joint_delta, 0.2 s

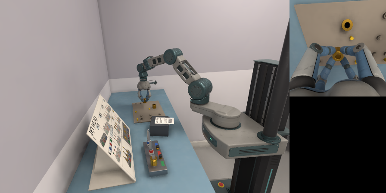R joints 52 -7 38 78 0 63 -90, 491 -461 82, 1 0 -100, 70 71 0, 24, tips 0 -21 157, 22 0 157, 0 22 157, -21 0 157. Torso joints 594. Base. Camera 521 764 568, -2 -94 -35, -100 5 -6

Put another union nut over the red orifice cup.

R497482430516499557510485t500515493i479500489m500477487r521500489 B500500500
